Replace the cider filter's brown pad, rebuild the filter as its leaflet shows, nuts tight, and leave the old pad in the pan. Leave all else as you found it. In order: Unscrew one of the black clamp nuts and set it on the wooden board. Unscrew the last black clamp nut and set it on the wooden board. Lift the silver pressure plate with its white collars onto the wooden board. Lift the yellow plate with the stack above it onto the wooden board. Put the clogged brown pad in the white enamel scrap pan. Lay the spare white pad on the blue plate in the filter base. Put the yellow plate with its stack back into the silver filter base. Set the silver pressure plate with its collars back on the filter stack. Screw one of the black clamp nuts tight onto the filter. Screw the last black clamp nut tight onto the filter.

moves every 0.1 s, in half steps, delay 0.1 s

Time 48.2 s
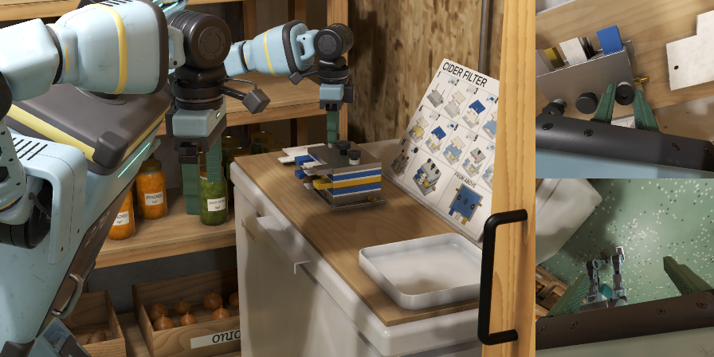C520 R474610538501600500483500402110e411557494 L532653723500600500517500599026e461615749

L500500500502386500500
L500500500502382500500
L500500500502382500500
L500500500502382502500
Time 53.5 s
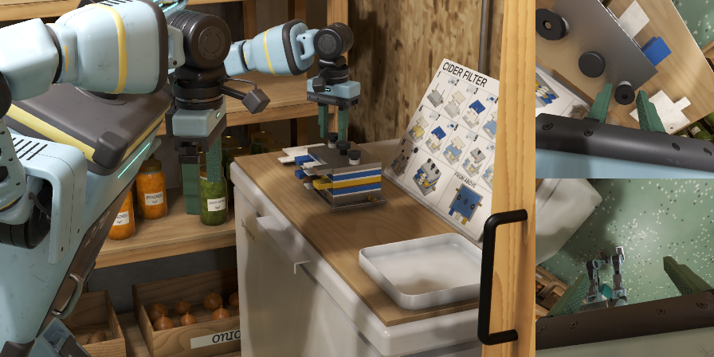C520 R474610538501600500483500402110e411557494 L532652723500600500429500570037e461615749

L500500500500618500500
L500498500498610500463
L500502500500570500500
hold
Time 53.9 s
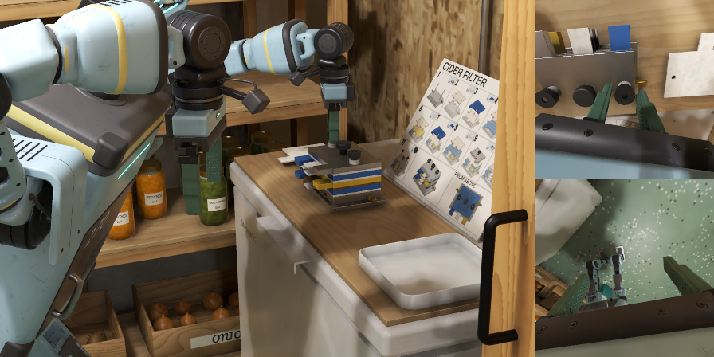C520 R474610538500600500483500402110e411557494 L532652723500600500507500600036e461615749

L500500500
L500500500500492500500
L500500500500450500500
L500500500500406500500
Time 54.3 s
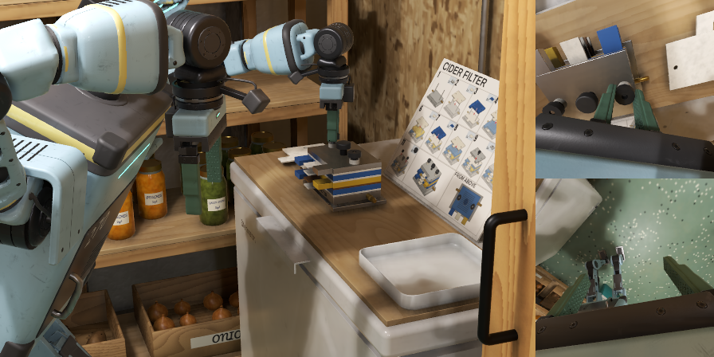C520 R474610538501600500483500402110e411557494 L532652723500600500516500599026e461615749

L500500500502386500500
L500500500502382500500
L500500500502382500500e500496502
L500500500502382500500
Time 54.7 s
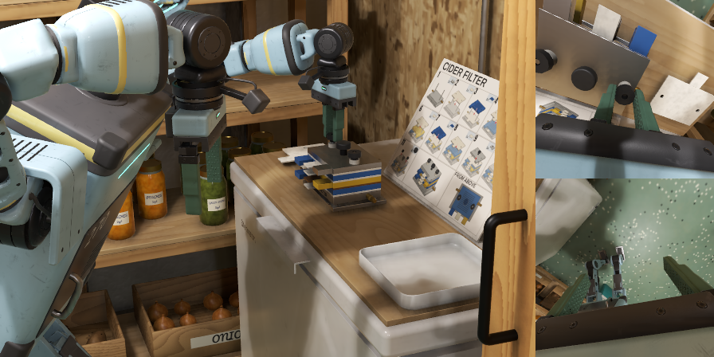C520 R474610538501600500483500402110e411557494 L532652723500600500442500582026e461615749

L500500500502382500500
L500500500502382500500
L500500500502382500500
Re500502500 L500500500502382502500e500494500
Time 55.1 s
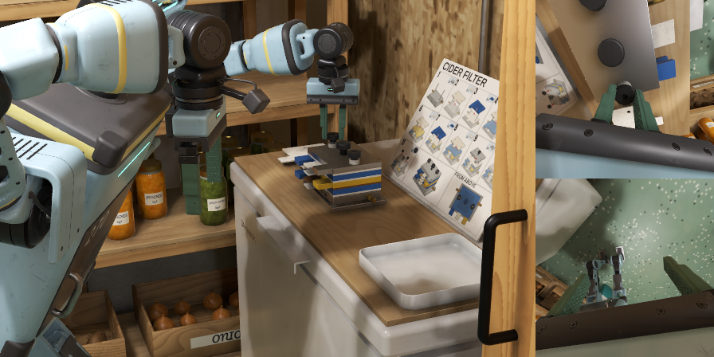C520 R474610538501600500483500402110e411556494 L532652723500600500400500507026e461615749

L500500500500380502500
L500500500500380500500
L500500500500382500500
L500500500500382502500
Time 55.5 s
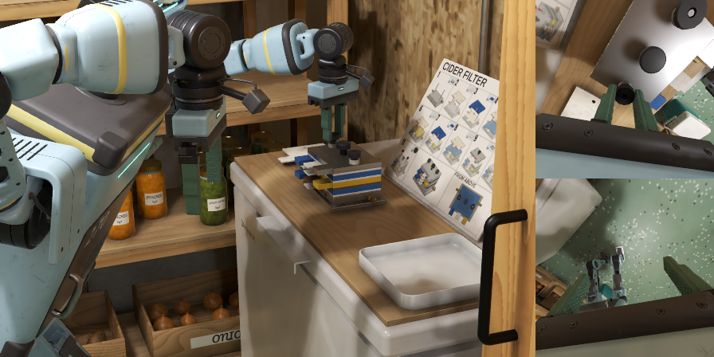C520 R474610538500600500483500402110e411557494 L532652723500600500432500427026e461615749

L500500500502382502500
Re500502500 L500500500502382500500e498494500
L500500500500382500500
L500500500502382500500
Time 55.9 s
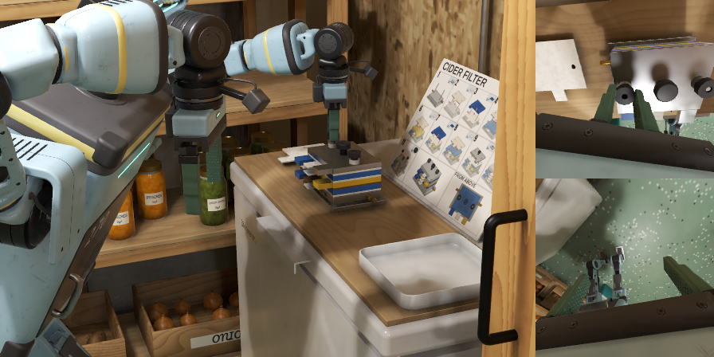C520 R474610538500600500483500402110e411557494 L532652723500600500513500401026e461614749

L500500500502382500500
L500500500502382500500
L500500500502380500500
L500500500502380502500
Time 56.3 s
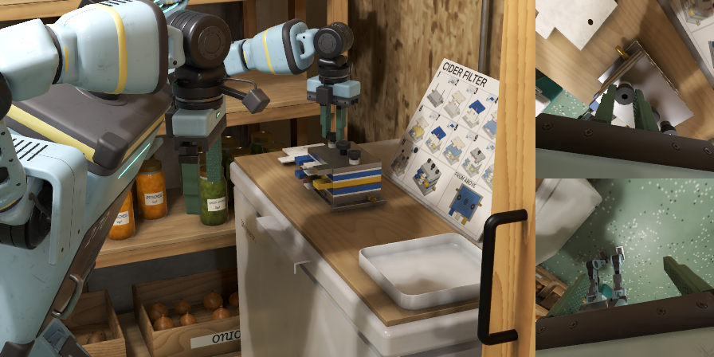C520 R474610538501600500483500402110e411557494 L532652723500600500585500447026e461615749

Re498500500 L500500500502382502500e500494500
L500500500502382502500
L500500500502382500500
L500500500500390500500
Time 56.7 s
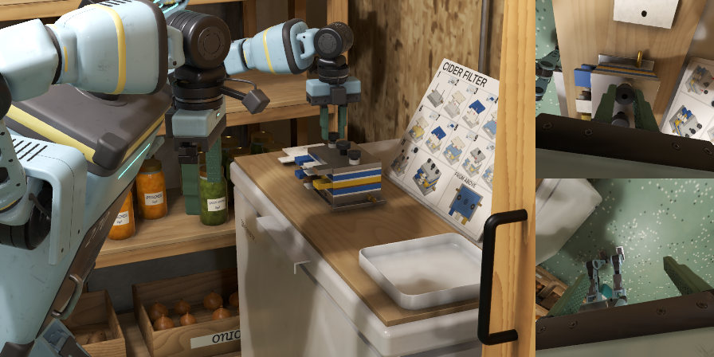C520 R474610538501600500483500402110e411557494 L532652723500600500594500533026e461614749

L500498500500432500500
L500496500500474500500
L500496500
hold
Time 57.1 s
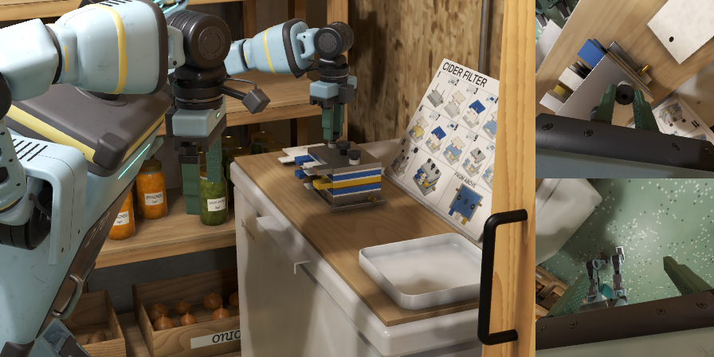C520 R474610538501600500483500402110e411557494 L532652723500600500565500576026e461615749

hold
hold
L500488500
L498474500500504500500
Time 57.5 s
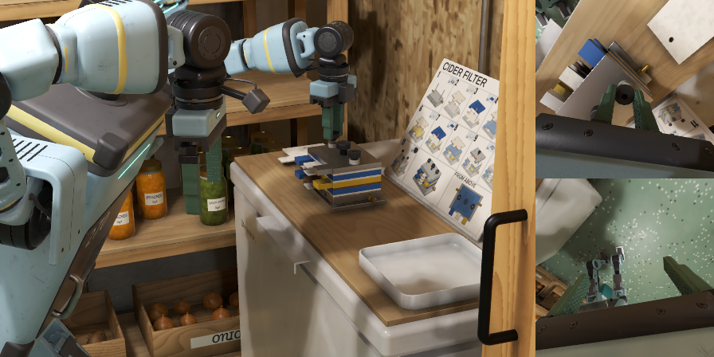C520 R474610538501600500483500402110e411557494 L532651723500600500565500576026e461614749

L494458503500524500500
L487452508500548500500
L471474523500568500500
L451504536500578500500
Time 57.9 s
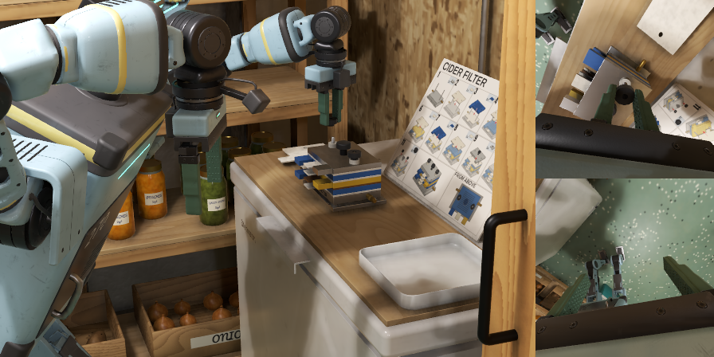C520 R474610538500600500483500402110e411557494 L530643725500600500582500558026e461613749

L438534546498578500500
L431550551498578500500
L429558554500576502500
Re500500500 L429558552500576502500e412524518
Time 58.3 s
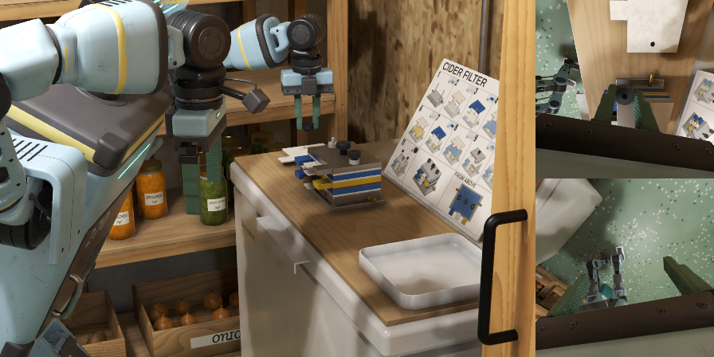C520 R474610538500600500483500402110e411557494 L516650735500600500600500503026e447617754

L429558552498578500500
L431558551498576500500
L433562549500572500500
L440564544500566500500e427514499
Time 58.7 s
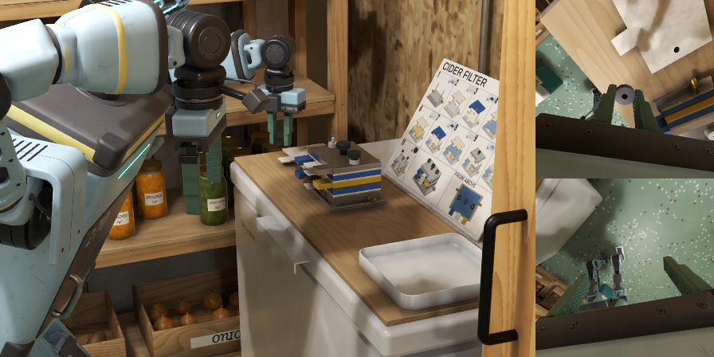C520 R474610538501600500483500402110e411557494 L501663746500600500586500449026e428621757

L458564531500546500500e449512498
L478560516500524500500e473506498
L493544505e490500502
L498528502500502500520e498500502
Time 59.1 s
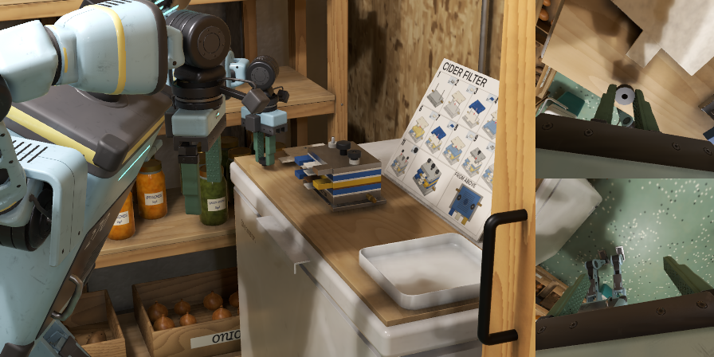C520 R474610538501600500483500402110e411557494 L493677752500600500568500426026e416623756

L500514500e500500502
Le500500500
hold
hold
hold
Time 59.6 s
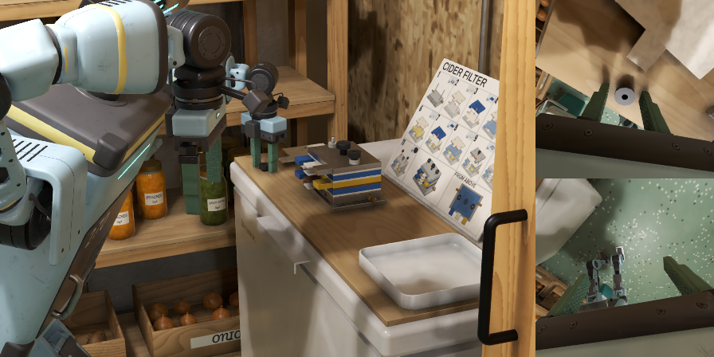C520 R474610538501600500483500402110e411557494 L493679752500600500567500426046e416623756

L500486500
L502470500500504500500
L502446500500522500500
L505426495500546500500e512500502
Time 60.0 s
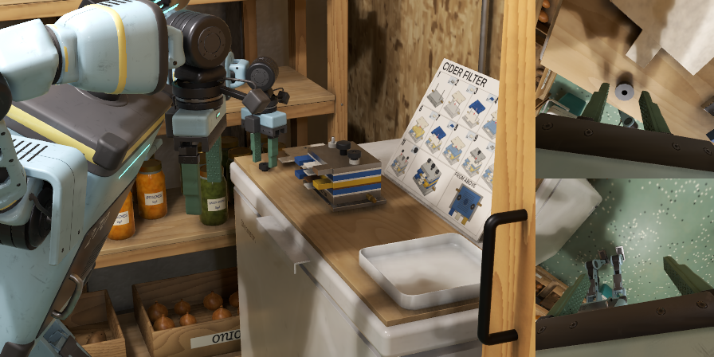C520 R474610538500600500483500402110e411557494 L493675752500600500565500424046e416623756

L514414484500574500500e529500504
L524410474500592500500e545494505
L538422458500602502500e561488503
L548438444500604502500e575486500
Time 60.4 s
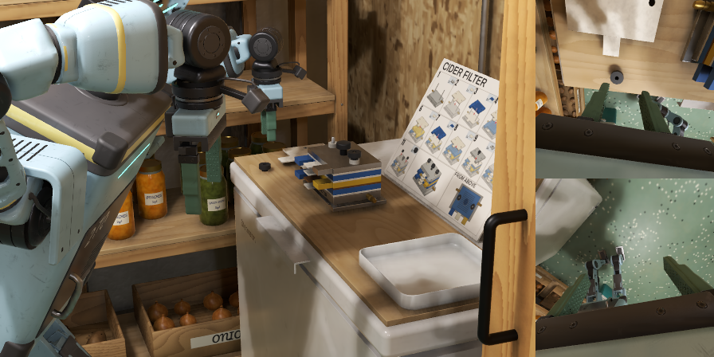C520 R474610538501600500483500402110e411557494 L497656748501600500513500401046e421622757

L560458430498600500500
L567474423498594500500
L568488418500588500500
L570496418500584500500
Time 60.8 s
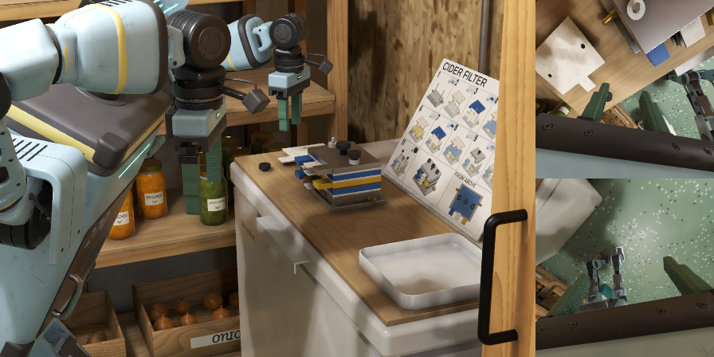C520 R474610538500600500483500402110e411557494 L510648732500600500443500418046e438618756

L570498418500584500500
L570496418500582500500
L570496418498582500500
L568496418498582498500e582482457
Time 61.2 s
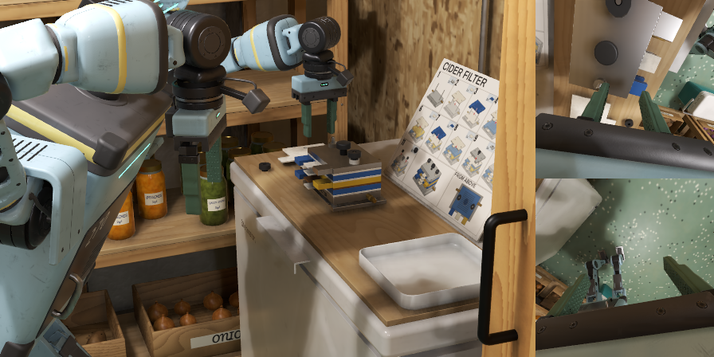C520 R474610538501600500483500402110e411557494 L526647714499600500405499467046e458614750

Re502504498 L563498423500576498500e574482454
L556498432500566498500e564484456
L541498453500548500500
L526496472500530498500
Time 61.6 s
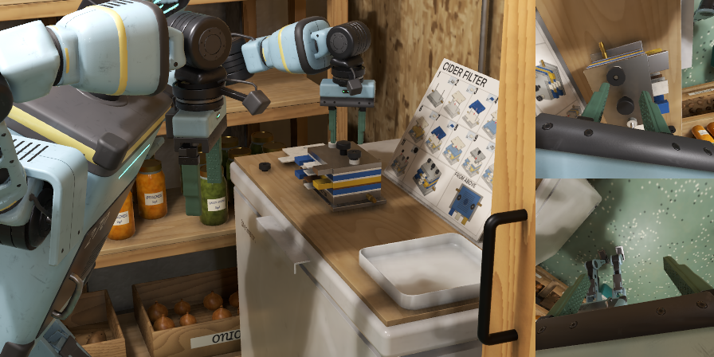C520 R474610538500600500483500402110e411557494 L539647698500600500402500520046e475611741

L510500488500514498500
L503500495
L500500500500500500500
L500500500
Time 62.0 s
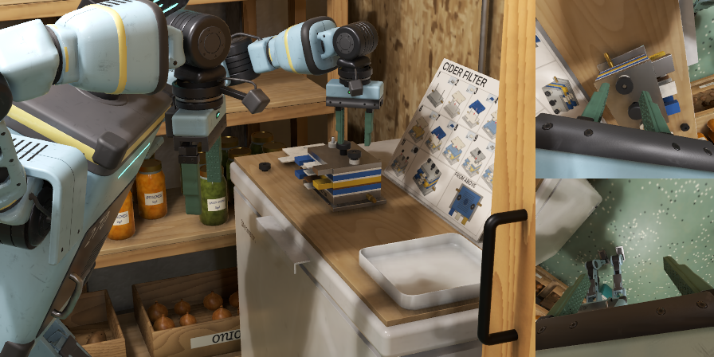C520 R474610538501600500483500402110e411557494 L541647696500600500404500530046e478610738

L500500500500502500496
L500500500500512500500
L500502500500524500500
L500506500498546500500
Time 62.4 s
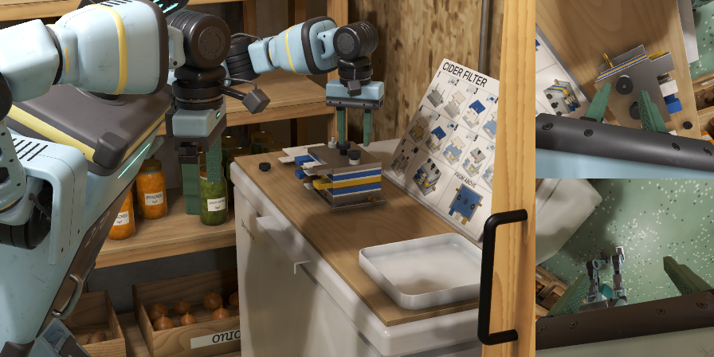C520 R474610538501600500483500402110e411557494 L541647696500600500407500536042e478610737

L500508500498568500500
L500510500500584500500
L500512500500586500500e500502502
L500516498500572500500e498500502
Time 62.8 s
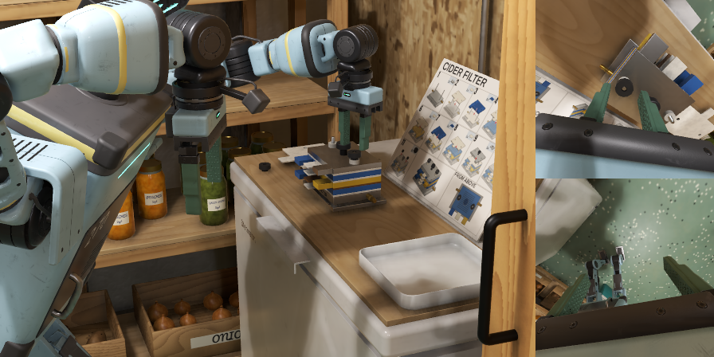C520 R474610538500600500483500402110e411557494 L541648696500600500437500578042e478612738

L500520500500552500500
L500522500500528500500
L500520500500508500460
L500512500500500500460
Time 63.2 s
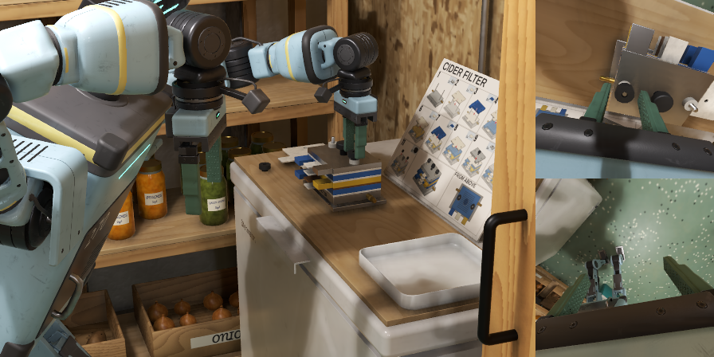C520 R474610538500600500483500402110e411557494 L541653696500600500465500594042e478613738

L500504500500500500461
hold
hold
hold
L500500500500454500500
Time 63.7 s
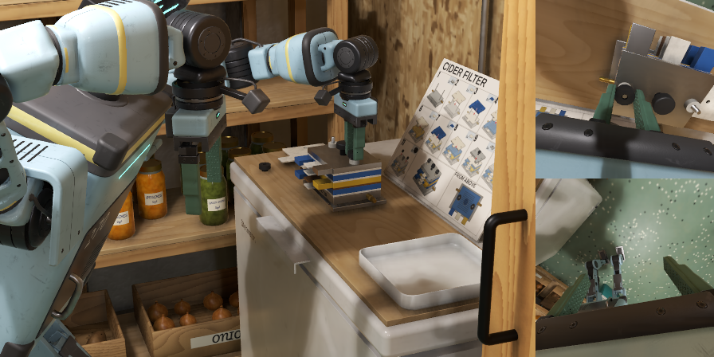C520 R474610538501600500483500402110e411557494 L541654696500600500465500594028e478613738

L500500500500406500500
L500500500500390500500e500498500
L500500500500390500500
L500500500502388500500
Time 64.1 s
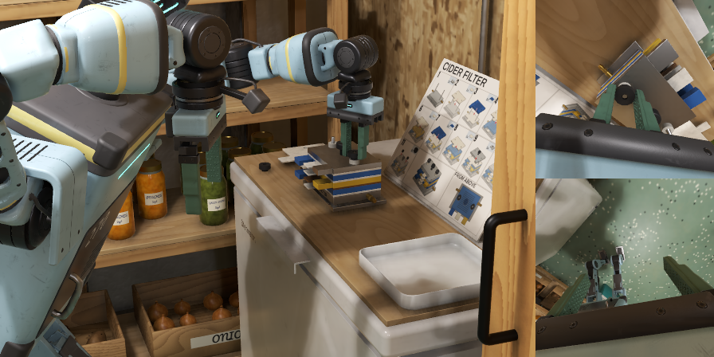C520 R474610538501600500483500402110e411557494 L541654696500600500416500554028e478613738

L500500500502388500500e498494502
L500500500502388500500
L500500500502390500500
L500500500502390500500
